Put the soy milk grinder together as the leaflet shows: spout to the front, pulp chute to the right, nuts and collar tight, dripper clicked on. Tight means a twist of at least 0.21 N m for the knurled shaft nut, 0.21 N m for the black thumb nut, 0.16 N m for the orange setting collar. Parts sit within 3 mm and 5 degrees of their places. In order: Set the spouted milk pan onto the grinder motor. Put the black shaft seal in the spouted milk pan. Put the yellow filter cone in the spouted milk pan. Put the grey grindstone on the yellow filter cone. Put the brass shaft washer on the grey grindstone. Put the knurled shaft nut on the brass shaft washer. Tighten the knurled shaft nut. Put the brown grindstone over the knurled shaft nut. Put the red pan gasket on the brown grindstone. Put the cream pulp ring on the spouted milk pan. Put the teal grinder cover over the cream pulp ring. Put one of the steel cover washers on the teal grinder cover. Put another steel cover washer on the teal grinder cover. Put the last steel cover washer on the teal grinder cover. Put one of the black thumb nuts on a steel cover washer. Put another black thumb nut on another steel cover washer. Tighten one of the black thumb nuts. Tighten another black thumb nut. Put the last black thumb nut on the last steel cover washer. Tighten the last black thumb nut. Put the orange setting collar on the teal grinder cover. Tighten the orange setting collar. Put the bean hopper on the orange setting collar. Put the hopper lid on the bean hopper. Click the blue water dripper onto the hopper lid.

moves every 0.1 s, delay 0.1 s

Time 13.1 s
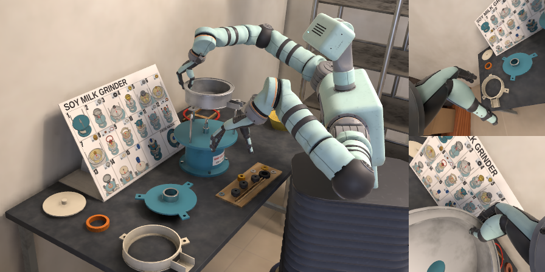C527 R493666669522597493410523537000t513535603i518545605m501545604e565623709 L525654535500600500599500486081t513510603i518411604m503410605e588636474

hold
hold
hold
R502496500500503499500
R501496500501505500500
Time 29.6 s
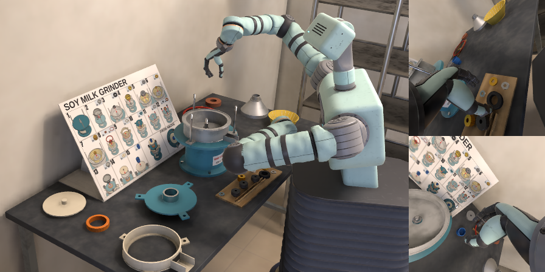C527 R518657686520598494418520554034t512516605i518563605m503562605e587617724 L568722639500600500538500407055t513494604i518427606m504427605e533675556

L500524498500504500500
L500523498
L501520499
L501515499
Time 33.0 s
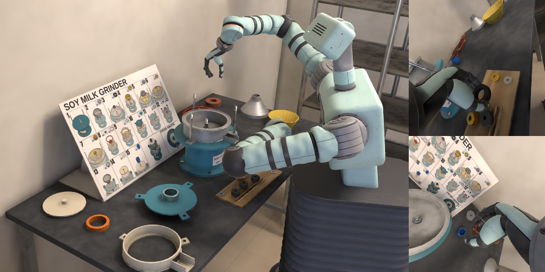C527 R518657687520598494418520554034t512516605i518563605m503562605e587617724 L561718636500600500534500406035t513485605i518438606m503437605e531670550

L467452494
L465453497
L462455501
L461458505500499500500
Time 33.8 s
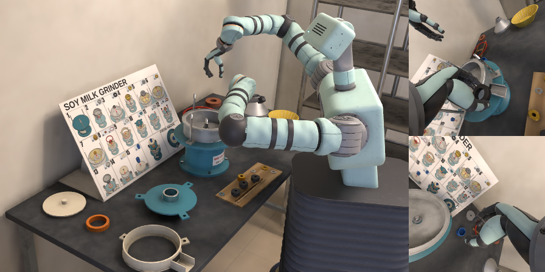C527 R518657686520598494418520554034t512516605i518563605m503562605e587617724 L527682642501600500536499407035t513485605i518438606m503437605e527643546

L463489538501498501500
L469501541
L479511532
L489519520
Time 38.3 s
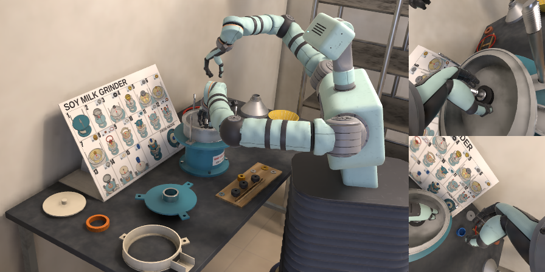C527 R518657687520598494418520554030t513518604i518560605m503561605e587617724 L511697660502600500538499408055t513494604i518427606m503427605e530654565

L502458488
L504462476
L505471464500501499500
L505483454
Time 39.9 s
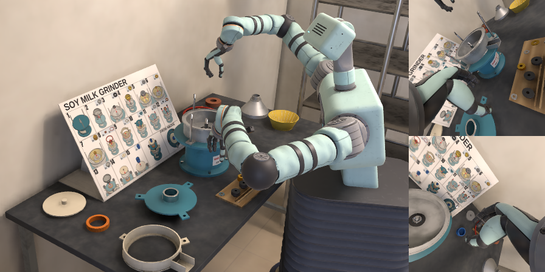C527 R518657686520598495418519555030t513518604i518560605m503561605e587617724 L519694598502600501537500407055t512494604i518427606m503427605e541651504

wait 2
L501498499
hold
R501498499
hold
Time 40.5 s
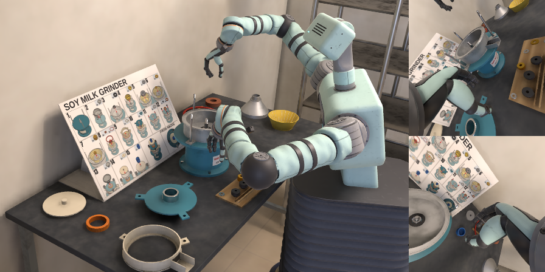C527 R518657686520598495418519554030t513518604i518560605m503561605e586617724 L519694598502600500538499407055t512494604i518427606m503427605e541651504

hold
R501499499
R501499499499501501500
R500501499497504501500
R500505499494509501500e497510503
R500508499492514502500e496514504
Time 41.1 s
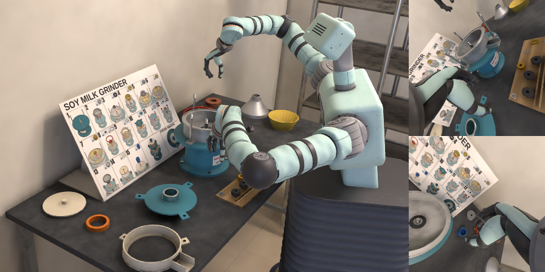C527 R517659686518598489422521559030t513518604i518560605m503561605e586618724 L519694598502600500538499407055t512494604i518427606m503427605e541651504

R499510500489519503500e497516505
R499512501487524503500e499517506
R500515502485529503500e500521507 Le499498501
R501517505483534503500e501526509
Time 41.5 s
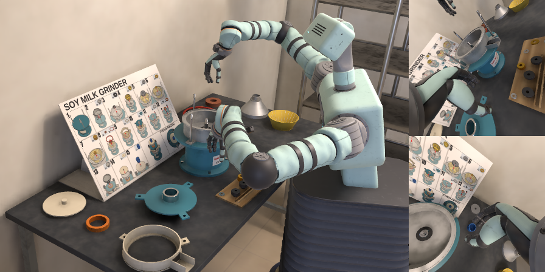C527 R516665685506594465446532578030t513518604i518560605m503561605e586626727 L519694598503600500538499407055t512494604i518427606m503427605e541651504

R502517509482539503500e505526509 Le499500502
R503518513481544502500e507527509 Le499502502
R505519517481548501500e510527509
R508520523482552500500e513528509
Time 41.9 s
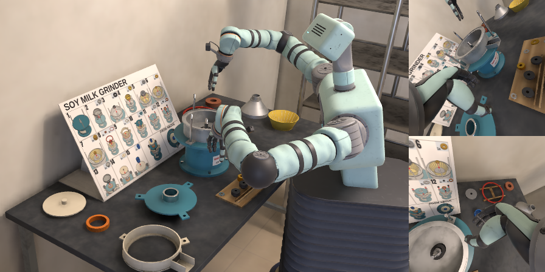C527 R516673691473580447501556583030t513518604i518560605m503561605e591638732 L519694598502600500538499407055t512494604i518427606m503427605e541650504

R512520527483556498500e516529509
R517521531483559497500e519526508
R522520535485561496500e524522508
R528519537487562495500e527519507
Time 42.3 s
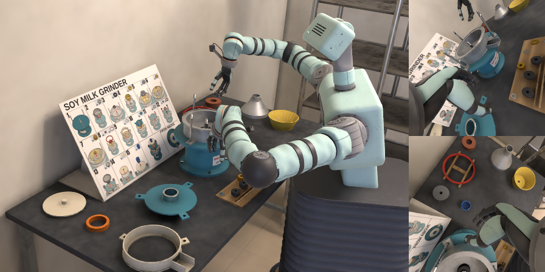C527 R521682705436571470561571536030t513518604i518560605m503561605e601648736 L519694598502600500538499407055t512494604i518427606m503427605e541651504

R533517536488563494500e529517506
R536514535490562494500e528513504
R539512533492561493500e528508503
R541509529494560492500
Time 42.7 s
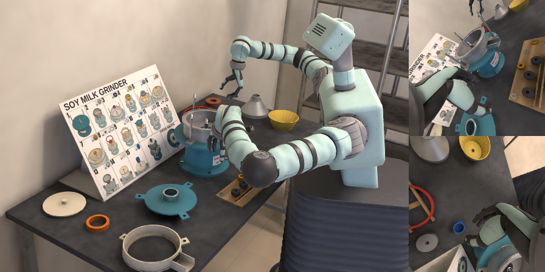C527 R536689723438576522565565459030t513518604i518560605m503561605e615654739 L519694598502600500538499407055t512494604i518427606m503427605e541651504

R541506525496557492500
R539502521497554493500e523499500
R537499516498550494500e523494500
R534497512499545494500e518491499
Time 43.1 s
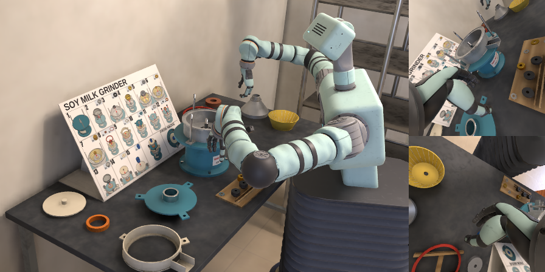C527 R554691735479582553517557420030t513518604i518560605m503561605e627653739 L519694598502600500538499407055t512494604i518427606m503427605e540651504

R529497509500540495500e514492499
R525495507501536496500e513490499
R521496504501530496500e509492499 Le499502500
R516494502501524497500e507490498
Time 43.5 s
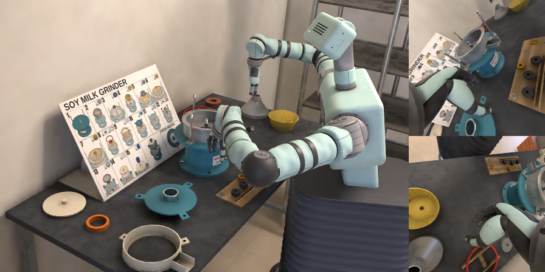C527 R566690739515582555476557421030t513518604i518560605m503561605e634650739 L519694598502600500538499407055t512494604i518427606m503427605e541650504

R511495501501518498500e505492499
R507496500501512498500
R505497500501506499500
R504498499500502500500
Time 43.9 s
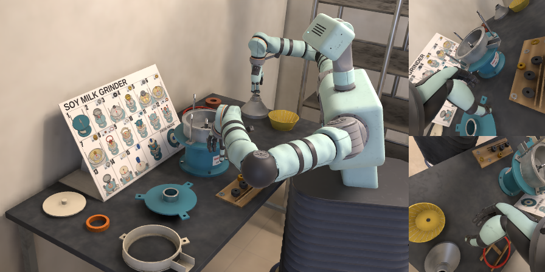C527 R569689739527581552463559428030t513518604i518560605m503561605e636649738 L519694598502600500538499407055t512494604i518427606m503427605e541650504

hold
hold
R511509498
R522520496
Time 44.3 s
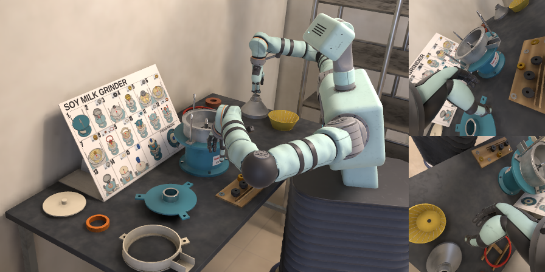C527 R571691739527581552462559428030t513518604i518560605m503561605e638651738 L519694598503600500538499407055t512494604i518427606m503427605e541650504

R530527494
R533530493
R533531494
R532531494500500499500
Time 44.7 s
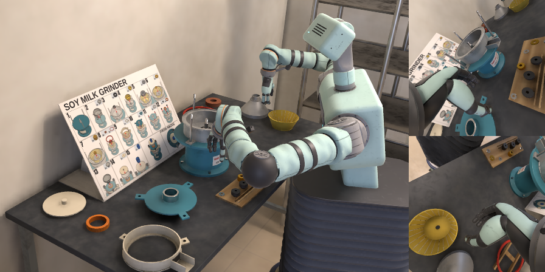C527 R585704737527581552462558428030t513518604i518560605m503561605e652661734 L519694598502600500538499407055t512494604i518427606m503427605e541650504

R528526494
R521519495
R512510497
hold
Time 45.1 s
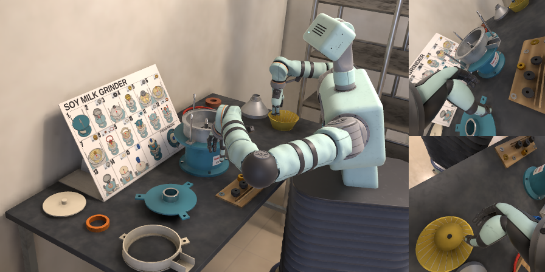C527 R594713736527581552463559428030t513518604i518560605m503561605e661666729 L519694598502600500538499407055t512494604i518427606m503427605e541651504

hold
hold
hold
R502510499
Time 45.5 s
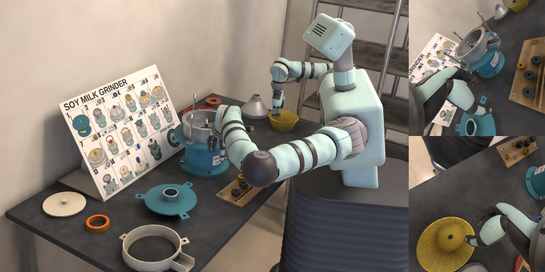C527 R594714736528581552463559428030t513518604i518560605m503561605e661666729 L519694598502600500538499407055t512494604i518427606m503427605e540651504

R502522499
R501525500
R501523500
R501519499
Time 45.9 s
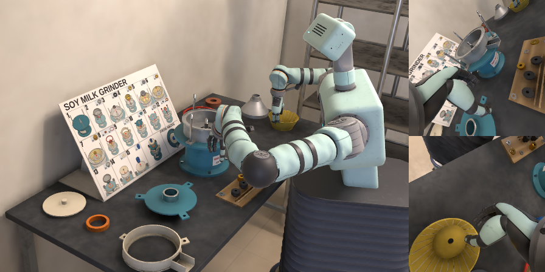C527 R595724736528581552463559428030t513518604i518560605m503561605e661670728 L519694598502600500538499407055t512494604i518427606m503427605e541651504

R501514499
R501506499501500501500
hold
hold
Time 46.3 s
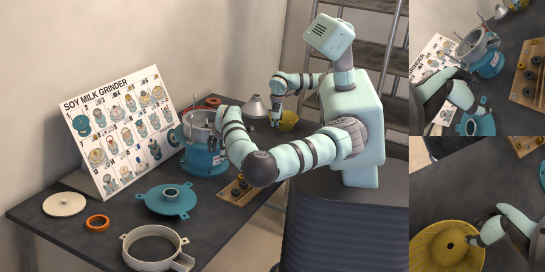C527 R595729736527581552462559429030t513518604i518560605m503561605e661673727 L519694598502600500538499407055t512494604i518427606m503427605e541650504

R501499499500500500500t500502500i500498500m500497500
Rt500504500i500496500m500495500
R500498499t500504500
Rt500504500i500496500m500495500
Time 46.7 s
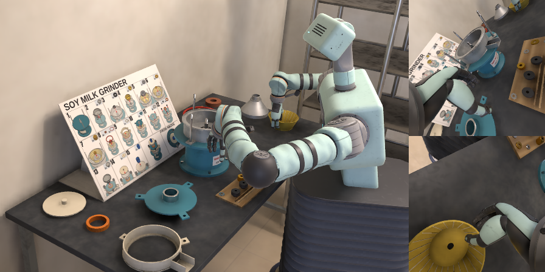C527 R595729736528581552462559429024t513521604i518557605m503557605e661673727 L519694598502600500538499407055t512494604i518427606m503427605e541651504

Rt500504500i500496500m500495500
Ri500496500m500495500
Rt500503500i500496500m500495500
Rt500503500i500496500m500495500
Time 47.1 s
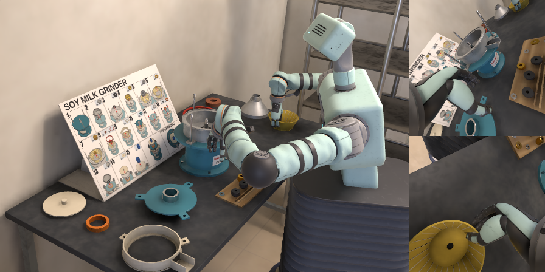C527 R594729736528581552462559429015t513524604i518553605m503551605e661673727 L519694598502600500538499407055t512494604i518427606m503427605e541651504

Rt500504500i500496500m500495500
Rt500504500i500496500m500495500
Rt500504500i500495500m500495500
Rt500504500i500495500m500495500
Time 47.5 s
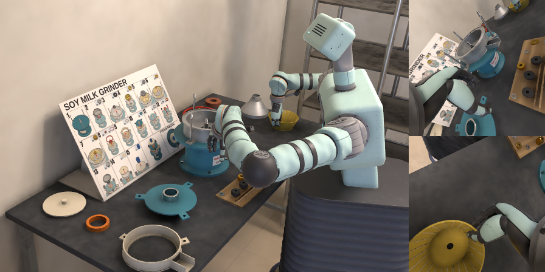C527 R594729736528581552462559429005t513529604i518548605m503545606e661673727 L519694598502600500538499407055t512494604i518427606m503427605e541651504

Rt500504500i500495500
Ri500495500m500499499
Rt500507498i499496498m501497498
Rt501514495i499493496m501494497
